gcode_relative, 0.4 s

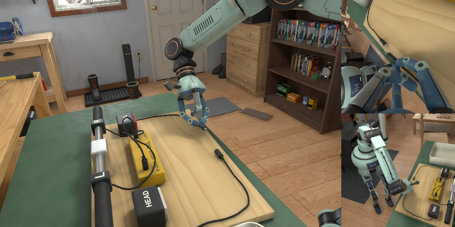R 543 89 61, -38 58 -72, 45 -57 -69, 12, tips 0 28 100, 7 -1 142, -7 -2 142. Base. Camera 383 753 440, 32 -84 -45, -95 -31 -8

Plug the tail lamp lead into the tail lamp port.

G91 G1 X15.7 Y21.5 Z38.8 A-2.1 B-17.5 C10.4 S17.3
